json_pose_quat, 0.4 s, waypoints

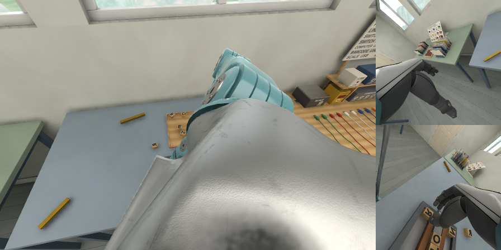R 206 -249 62, 0 0 -100, 88 48 0, 28, tips 15 25 124, 24 68 125, 7 68 125. L 407 310 379, 0 0 -100, -100 0 0, 96, tips 15 12 123, 21 -106 124, 4 -106 125. Base. Head -70 51. Camera 49 -72 686, 22 -60 -77, -94 -34 0
{"right": {"position": [0.206, -0.249, 0.062], "rotation": [0.000, -0.511, -0.860, 0.001], "gripper": 0.028, "thumb": [0.015, 0.025, 0.124], "index": [0.024, 0.068, 0.125], "middle": [0.007, 0.068, 0.125]}, "left": {"position": [0.407, 0.310, 0.379], "rotation": [0.000, 0.707, -0.707, 0.000], "gripper": 0.096, "thumb": [0.015, 0.012, 0.123], "index": [0.021, -0.106, 0.124], "middle": [0.004, -0.106, 0.125]}, "base": [0.000, 0.000, 0.000], "head": [-1.219, 0.883]}

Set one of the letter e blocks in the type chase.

{"right": {"position": [0.193, -0.348, 0.085], "rotation": [0.001, -0.692, -0.722, 0.001], "gripper": 0.030, "index": [0.024, 0.069, 0.125], "middle": [0.007, 0.069, 0.125]}, "left": {"position": [0.407, 0.309, 0.380]}}
